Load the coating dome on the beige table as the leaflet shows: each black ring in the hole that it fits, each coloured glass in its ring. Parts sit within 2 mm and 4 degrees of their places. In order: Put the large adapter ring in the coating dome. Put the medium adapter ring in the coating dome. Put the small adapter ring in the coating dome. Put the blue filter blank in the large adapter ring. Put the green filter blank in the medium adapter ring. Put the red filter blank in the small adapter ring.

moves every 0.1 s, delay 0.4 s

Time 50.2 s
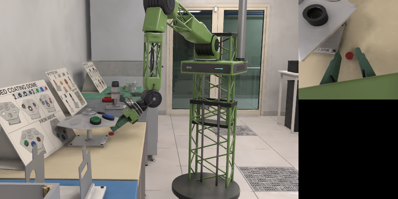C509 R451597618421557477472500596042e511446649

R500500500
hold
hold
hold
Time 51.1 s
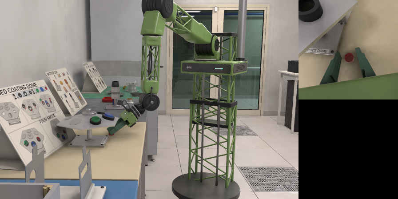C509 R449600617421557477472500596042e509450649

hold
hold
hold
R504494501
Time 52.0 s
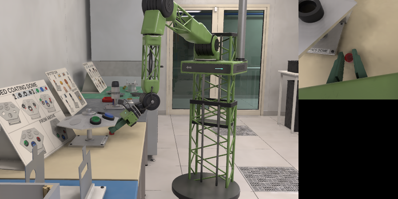C509 R450599618421557477472500596023e510449649

R493453498492501505500
R485454489491500506500
R478460482490500506500
R476468478489500507500
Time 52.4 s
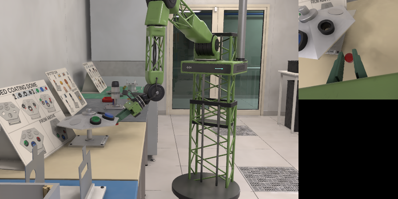C509 R455586620420555475471503596023e514439651

R478479478490500506500
R482491481493500505500
R488504487496500503500
R494511492
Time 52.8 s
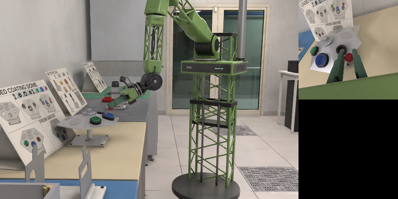C509 R448568615416544469472514595023e514427656

R498509496499499501500
hold
hold
hold
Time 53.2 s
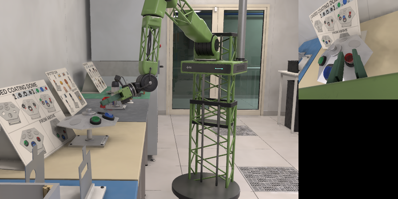C509 R441565608414536465471520593023e512430656

hold
R499504499
R499508499
R499508498
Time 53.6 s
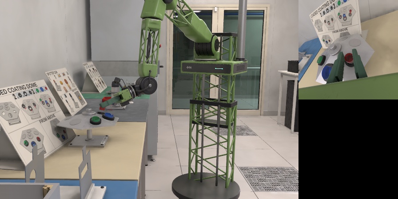C509 R441567607414536464470521593023e511433655

R499506498
R500504499
R500504499
hold
R500501500
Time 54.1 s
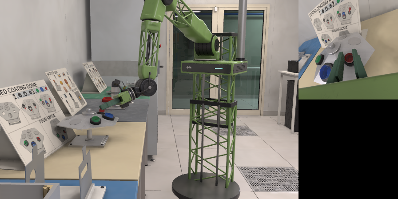C509 R440569607414536464470521593023e511435654

hold
hold
R500500500500500500512
R500499501
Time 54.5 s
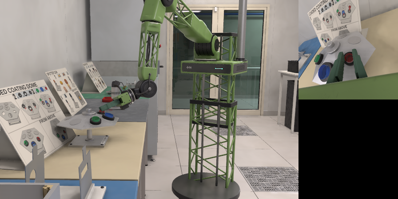C509 R440571606414536464470521593023e510436654

hold
hold
R500497500
R500495501
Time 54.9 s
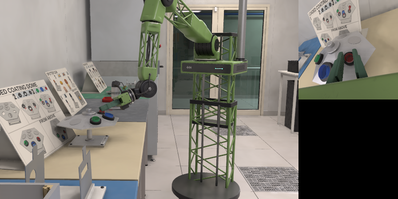C509 R440571606414536464470521593028e510436654

R501496501
hold
R500500500
hold
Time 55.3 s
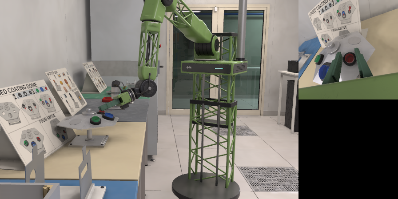C509 R440570607414536464470521593035e510436654

hold
hold
R504492503500500500540
R509483506500500500540
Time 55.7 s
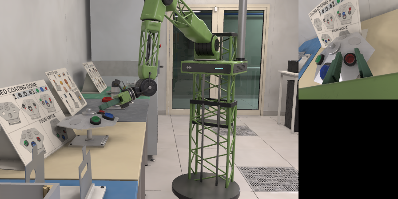C509 R441569607414536464470521593035e511435654

R516476509500500500540
R521474510500500500540
R528474511500500500540
R533475512
R533479512
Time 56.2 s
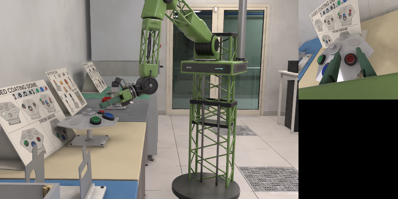C509 R442566608414536464470521593050e512431655

R531482511
R525483510
R520486508
R511492504
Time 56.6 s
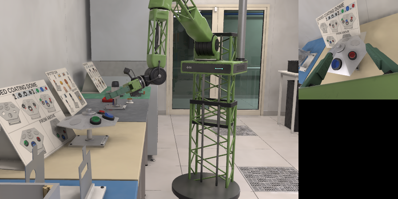C509 R452556612414536464470521593100e520419657

hold
hold
hold
hold
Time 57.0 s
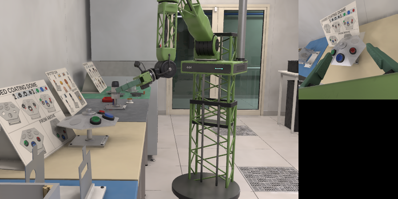C509 R465547617414536464470521593104e528411657

R500500500
hold
hold
hold
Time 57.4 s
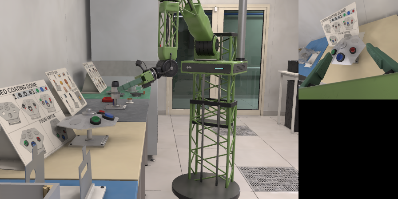C509 R466547617414536464470521593104e529410657

hold
hold
hold
hold
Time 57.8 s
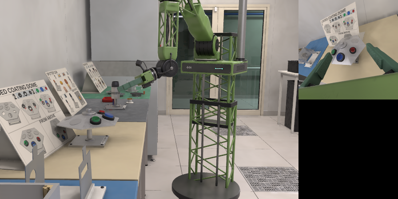C509 R466547617414536464470521593104e529410657

hold
hold
hold
hold
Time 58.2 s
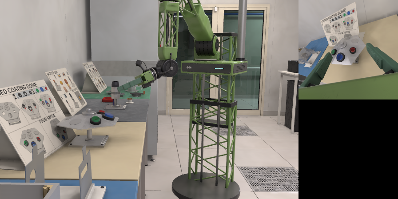C509 R466547617414536464470521593104e529410657

done
